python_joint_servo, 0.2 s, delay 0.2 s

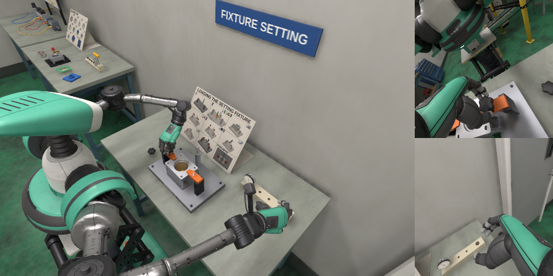R joints 48 129 -56 113 132 -16 43, 437 -526 288, 59 49 -64, 64 -77 1, 44, tips 15 17 124, 24 76 125, 7 77 125, -10 40 66, -21 39 59. L joints 96 17 -89 76 125 -104 -109, 414 9 155, 0 -1 -100, 99 13 0, 31, tips 16 -23 125, 24 -69 125, 6 -69 126, -10 -43 56, -22 -42 50. Torso joints 274. Base. Camera 8 -691 963, 50 53 -68, 73 -68 0
right.servo_j([0.835, 2.253, -0.971, 1.974, 2.302, -0.278, 0.743])
right.gripper.move(0.044)
right.move_thumb(0.015, 0.017, 0.124)
right.move_index(0.024, 0.076, 0.125)
right.move_middle(0.007, 0.077, 0.125)
right.move_ring(-0.010, 0.040, 0.066)
right.move_little(-0.021, 0.039, 0.059)
left.servo_j([1.667, 0.292, -1.559, 1.322, 2.185, -1.815, -1.901])
left.gripper.move(0.031)
left.move_thumb(0.016, -0.023, 0.125)
left.move_index(0.024, -0.069, 0.125)
left.move_middle(0.006, -0.069, 0.126)
left.move_ring(-0.010, -0.043, 0.056)
left.move_little(-0.022, -0.042, 0.050)
torso.move(0.274)
base.move(0.000, 0.000, 0.000)

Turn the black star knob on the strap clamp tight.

right.servo_j([0.838, 2.251, -0.973, 1.973, 2.303, -0.280, 0.741])
right.gripper.move(0.045)
right.move_index(0.024, 0.077, 0.125)
right.move_middle(0.006, 0.076, 0.125)
left.servo_j([1.685, 0.248, -1.584, 1.294, 2.170, -1.870, -2.004])
left.gripper.move(0.036)
left.move_thumb(0.016, -0.021, 0.125)
left.move_index(0.024, -0.072, 0.126)
left.move_middle(0.005, -0.072, 0.126)
